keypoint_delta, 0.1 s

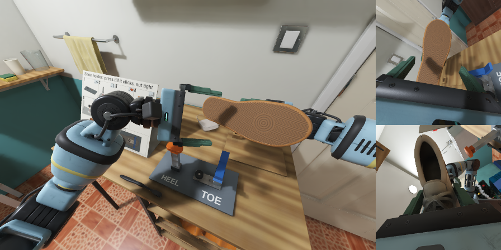R 151 216 300, -98 -18 -4, -15 90 -42, 72. L 55 193 254, 97 20 11, -14 90 -42, 110. Base. Camera 465, 0 64 77, 100 0 0

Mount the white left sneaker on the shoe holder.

R500500500499508496502490504 L522499509499501499501500496 B500500500
